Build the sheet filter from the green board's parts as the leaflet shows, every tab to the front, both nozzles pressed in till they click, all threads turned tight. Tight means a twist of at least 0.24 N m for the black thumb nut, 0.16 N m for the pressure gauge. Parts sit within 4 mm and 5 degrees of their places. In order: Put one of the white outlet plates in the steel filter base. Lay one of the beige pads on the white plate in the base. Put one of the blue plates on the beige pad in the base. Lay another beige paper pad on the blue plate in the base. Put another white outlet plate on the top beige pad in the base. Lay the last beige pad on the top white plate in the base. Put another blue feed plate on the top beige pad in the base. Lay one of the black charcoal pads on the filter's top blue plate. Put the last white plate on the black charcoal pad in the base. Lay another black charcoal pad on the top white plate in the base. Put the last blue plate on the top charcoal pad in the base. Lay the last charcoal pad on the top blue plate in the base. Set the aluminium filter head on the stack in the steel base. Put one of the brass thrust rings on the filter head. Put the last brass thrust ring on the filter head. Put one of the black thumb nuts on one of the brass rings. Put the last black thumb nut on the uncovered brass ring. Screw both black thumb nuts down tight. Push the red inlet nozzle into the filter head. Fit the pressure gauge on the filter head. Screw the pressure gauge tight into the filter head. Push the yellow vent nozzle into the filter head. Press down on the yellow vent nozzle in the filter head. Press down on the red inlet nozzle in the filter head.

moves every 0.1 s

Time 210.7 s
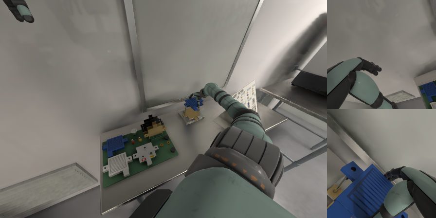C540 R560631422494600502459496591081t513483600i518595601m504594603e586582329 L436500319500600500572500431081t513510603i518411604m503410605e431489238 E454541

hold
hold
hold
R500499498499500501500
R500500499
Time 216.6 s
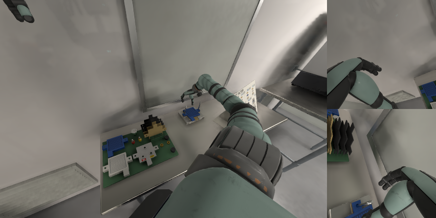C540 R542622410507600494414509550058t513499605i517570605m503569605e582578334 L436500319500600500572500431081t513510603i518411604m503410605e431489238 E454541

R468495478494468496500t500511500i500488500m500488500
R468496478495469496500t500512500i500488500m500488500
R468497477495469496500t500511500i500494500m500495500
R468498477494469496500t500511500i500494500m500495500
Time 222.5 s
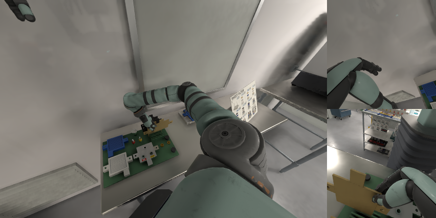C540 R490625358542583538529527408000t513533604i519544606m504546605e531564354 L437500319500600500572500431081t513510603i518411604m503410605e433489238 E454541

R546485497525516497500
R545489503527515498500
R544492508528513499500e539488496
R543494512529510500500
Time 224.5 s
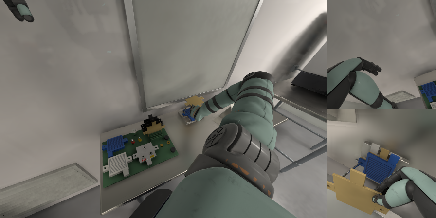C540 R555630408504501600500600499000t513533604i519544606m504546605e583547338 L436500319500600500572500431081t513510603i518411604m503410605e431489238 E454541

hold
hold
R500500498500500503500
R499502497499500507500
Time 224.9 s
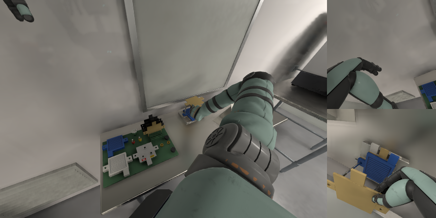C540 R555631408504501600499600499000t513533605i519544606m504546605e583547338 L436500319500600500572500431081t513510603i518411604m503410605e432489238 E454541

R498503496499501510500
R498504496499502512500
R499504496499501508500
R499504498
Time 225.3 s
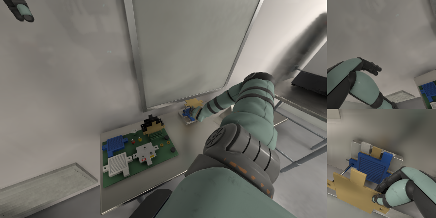C540 R554633407505503600484599498000t513533605i519544606m504546605e584547338 L436500319500600500572500431081t513510603i518411604m503410605e431489238 E454541

R499505498
R500505498
R501503499
R500501499
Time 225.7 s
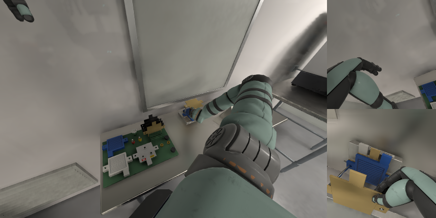C540 R554636407505503600484599497000t513533605i519544606m504547605e584550338 L436500319500600500572500431081t513510603i518411604m503410605e432489238 E454541

hold
hold
hold
R500496498499499500500
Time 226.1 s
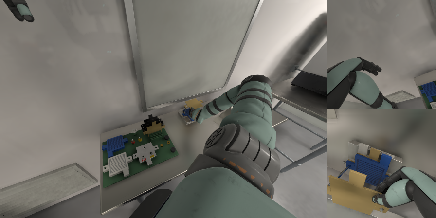C540 R554636407505504600484599497000t513533605i519544606m504547605e583550338 L436500319500600500572500431081t513510603i518411604m503410605e431489238 E454541

R501495498498497500500
R501496499498497500500
hold
R501498499499499501500
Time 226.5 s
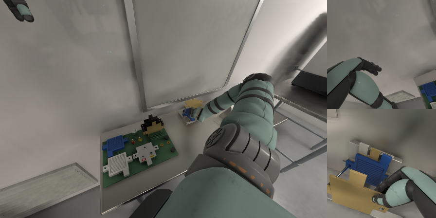C540 R554636407501506600484599494000t513533605i519544606m504547605e584548338 L436500319500600500572500431081t513510603i518411604m503410605e431489238 E454541

R500499499499500502500t504515495
R499498498500501502500
R499498497500502501500
R500498498500502501500
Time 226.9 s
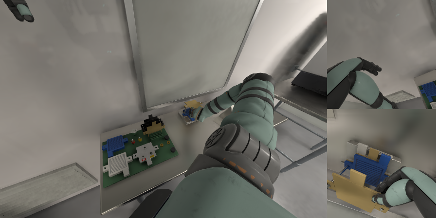C540 R554636407503507600482598494000t513533605i519544606m504546605e584548338 L436500319500600500572500431081t513510603i518411604m503410605e431489238 E454541

R500498498500501502500
R500498498500499501500
hold
R500499498
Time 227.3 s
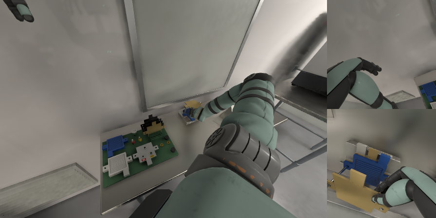C540 R554636407502507600481598493000t513533605i519544606m504546605e584548338 L436500319500600500572500431081t513510603i518411604m503410605e431489238 E454541

R500501499
hold
hold
hold
R500501498501500500500
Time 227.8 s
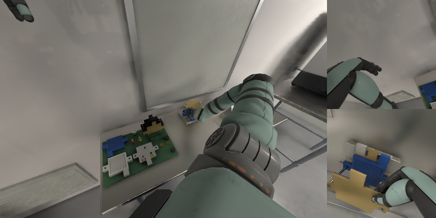C540 R554637407502507600481598493000t513533605i519544606m504546605e584548338 L436500319500600500572500431081t513510603i518411604m503410605e432489238 E454541

R500504498502500500500
R500507498503500499500
R500510498504500499500
R500508498
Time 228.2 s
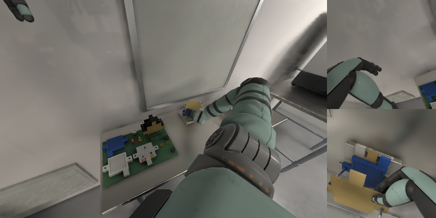C540 R554640407502503600482598497000t513533605i519544606m504547605e583553339 L436500319500600500572500431081t513510603i518411604m503410605e432489238 E454541

R500504498502501500500
hold
hold
hold
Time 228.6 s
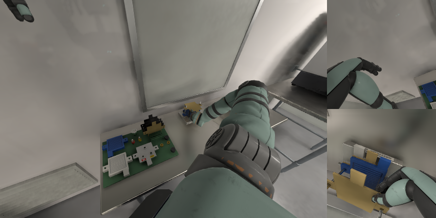C540 R554642407503501600482598499000t513533605i519544606m504546605e583555339 L436500319500600500572500431081t513510603i518411604m503410605e431489238 E454541

R500499497498500498500
R500500497496500496500
R500504497494500495500
R500508498493500495500
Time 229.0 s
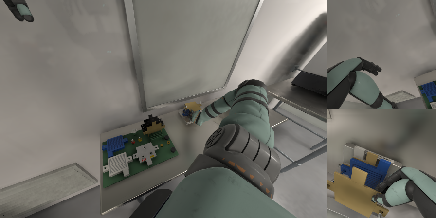C540 R554643406503507600487599494000t514533605i519544606m504546605e582555339 L436500319500600500572500431081t513510603i518411604m503410605e432489238 E454541

R500511498492500495500
R500510498492500496500
R500508498494500498500
R500504498496500499500t502512496i498491497m500497499
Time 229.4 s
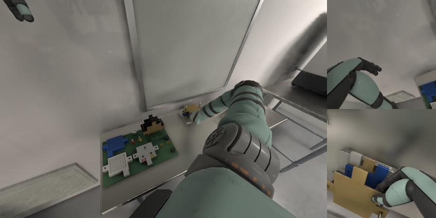C540 R554649407503517598492598483000t514533605i519544606m504546605e580556341 L437500319500600500572500431081t513510603i518411604m503410605e432489238 E454541

R500501498t501504499i499497499m500499500
Rt500499500i500500499m500501500
Rt500498500i501501500
Rt500498500i501502500m500502500
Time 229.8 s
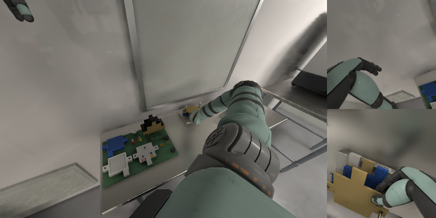C540 R554649406504519598493598481002t514531605i519546606m504547605e580556341 L437500319500600500572500431081t513510603i518411604m503410605e431489238 E454541

Rt500498500i500502500m500503500
Rt500495500i500506500m500506500
Rt500495499i499506499
Ri499504499m500502500
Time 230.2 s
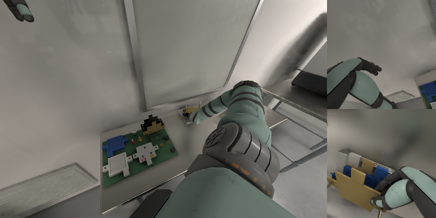C540 R554649406504519598493598481011t513527605i519551606m504552605e580556341 L436500319500600500572500431081t513510603i518411604m503410605e432489238 E454541

Rt499499499
hold
Rm499500500
hold
hold
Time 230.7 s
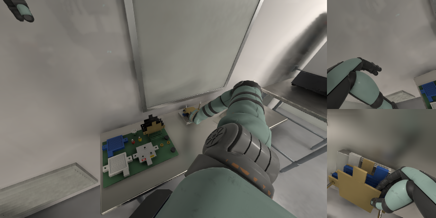C540 R554649406504519598493598481013t513526604i518552605m504552605e580556341 L436500319500600500572500431081t513510603i518411604m503410605e432489238 E454541

R500497493
R499495486
R496489476500501500500
R492482468500504502500t500497500i500503500m500504500
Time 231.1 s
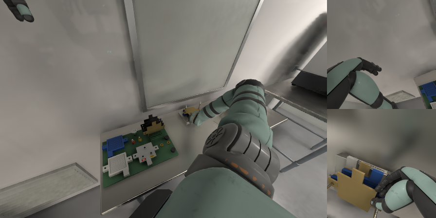C540 R554648401504519598492598481013t513526604i518552605m503552605e581554340 L436500319500600500572500431081t513510603i518411604m503410605e431489238 E454541

R479478466498509508500t500491500i500509500m500509500
R466478467497515513500t500486500i500514500m500514500
R459481468497519516500t500482500i500517500m500516500
R455486469496521518500t500481500i500518500m500518500e488505508
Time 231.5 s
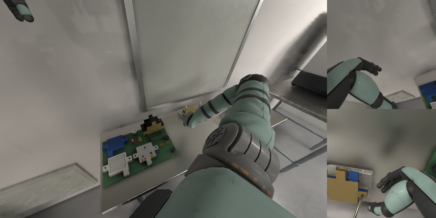C540 R541639387521525595472594481039t513514604i518565605m503565605e581550340 L436500319500600500572500431081t513510603i518411604m503410605e431489239 E454541

R453490470496522519500t500481500i500518500m500518500
R453491470496522519500t501483500i500515500m500519500
R454493470496522519500t500482496i500517496m500518497
R454494471496522519500t500483493i500517492m500516494
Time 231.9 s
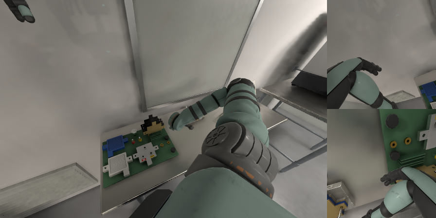C540 R522637373542540582441580490081t513491604i518588605m503588605e574557344 L437500319500600500572500431081t513510603i518411604m503410605e432489238 E454541

R453495471496522520500t502482490i500519489m501514492
R453496471496522520500t500488492i500513491m501512492
R454497471496523519500t499493495m500509495
R454498472496523519500t498497498m500505497
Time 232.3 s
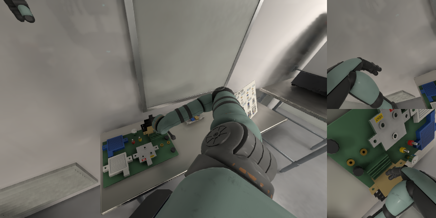C540 R502636360552559562421560510081t513475595i518605595m504604596e562569348 L437500319500600500572500431081t513510603i518411604m503410605e432489239 E454541

R455499473496522520500t500499499
R455500472496522520500t500499499e467525500
R455501472496523520500
R456501472496523520500
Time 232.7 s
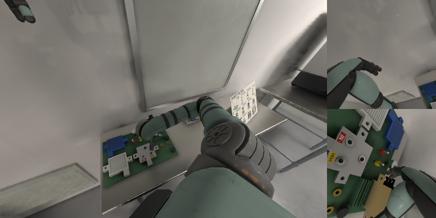C540 R482638348550577539414536537081t513474594i518605594m504606595e547582348 L437500319500600500572500431081t513510603i518411604m503410605e432489238 E454541

R456502472496522520500
R456504473496522520500
R457506473496522520500
R457506472497522520500
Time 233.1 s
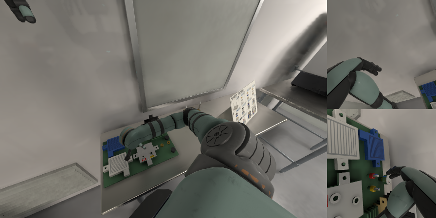C540 R462641336535592518424516564081t513474593i518605594m504606595e533594342 L437500319500600500572500431081t513510603i518411604m503410605e432489239 E454541

R458508472497522520500
R458512473496522520500e470524475
R459516474496521520500e472521474
R463520476497519518500e475519473
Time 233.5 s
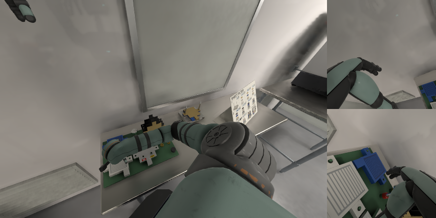C540 R442646324511599505448502585081t513474593i518605594m504606595e519605331 L437500319500600500572500431081t513510603i518411604m503410605e433489239 E454541

R476519483498513512500e484512480
R489515491499506507500e493505490
R497508497
hold
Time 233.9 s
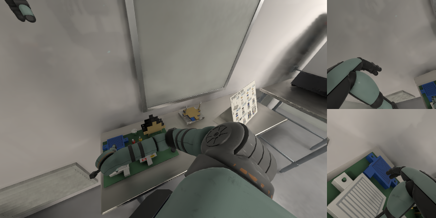C540 R435653319499600502459498591081t513474593i518605594m504606595e515609325 L437500319500600500572500431081t513510603i518411604m503410605e433489239 E454541

hold
hold
hold
hold
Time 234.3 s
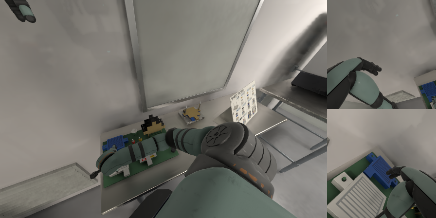C540 R435654319499600502459498591081t513474593i518605594m504606595e514608325 L437500319500600500572500431081t513510603i518411604m503410605e432489239 E454541

R500499499
hold
hold
R500503499
R500508499501501500500
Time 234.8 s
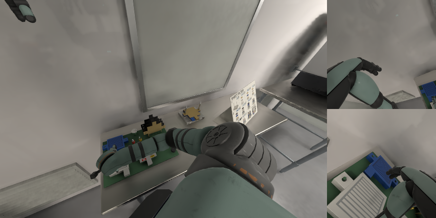C540 R435655319499600502459498591081t513474593i518605594m504606595e514609325 L437500319500600500572500431081t513510603i518411604m503410605e432489239 E454541

R500513499
R500517499
R501518499
R501517499
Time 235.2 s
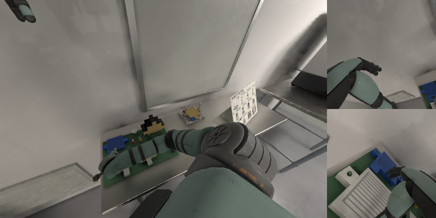C540 R435662320499600503460497591081t513474593i518605594m504606595e514610323 L437500319500600500572500431081t513510603i518411604m503410605e432489239 E454541

R501513499
R500507500
R500502499
hold
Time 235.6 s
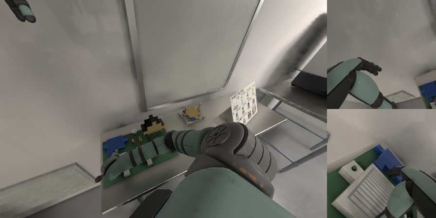C540 R435666320499600503460497591081t513474593i518605594m504606595e514610322 L437500319500600500572500431081t513510603i518411604m503410605e432489239 E454541

hold
Rt500502502i500496503m500497502
Rt500504503i500494504m500495504
Rt500504503i500494504m500495504
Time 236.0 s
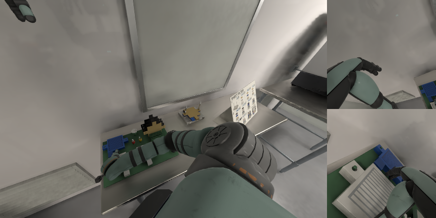C540 R435666320499600503460497591081t512476595i518601597m504602598e514610322 L437500319500600500572500431081t513510603i518411604m503410605e432489239 E454541

Rt500503502i500494504m500495504
Ri500495503m500494503
Rt500502501i500495503m500494503
Rt500503502i500495503m500494503
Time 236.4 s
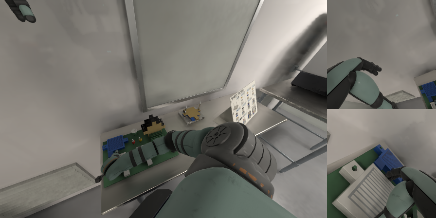C540 R435666320499600503460497591081t513478597i518597600m504597601e514610322 L437500319500600500572500431081t513510603i518411604m503410605e432489239 E454541

Rt500504503i499500500m500495503
Rt501500500i500498501m500501500
Rt501511504i500491503m500497500
Rt501523506i500482505m500492500
Rt501532507i499476505m500487501
hold
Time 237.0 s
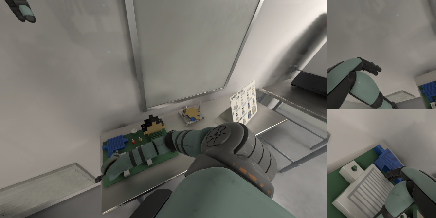C540 R435666320499600503460497591081t513482599i518594601m504594602e514610323 L437500319500600500572500431081t513510603i518411604m503410605e432489239 E454541

Rt501531506i499476505m500487502
R500500499501500500500
hold
R501499499500500500500
Re499497503
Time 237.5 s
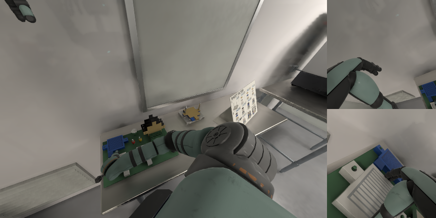C540 R435666320499600503459497591081t513482599i518594601m504594602e514610323 L437500319500600500572500431081t513510603i518411604m503410605e432489239 E454541

R500500499
hold
R500499499
R500494500t500530505i500476505
